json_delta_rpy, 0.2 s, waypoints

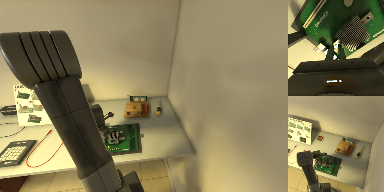R 384 -23 42, 0 0 -100, -86 -51 0, 13. Base. Camera -92 -42 651, 72 -39 -57, -48 -88 0

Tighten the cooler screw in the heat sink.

{"arm": {"position": {"x": -0.7, "y": -0.8, "z": 0.3}, "rotation": {"roll": 0.0, "pitch": 0.0, "yaw": 11.2}, "grip": 0.06}}
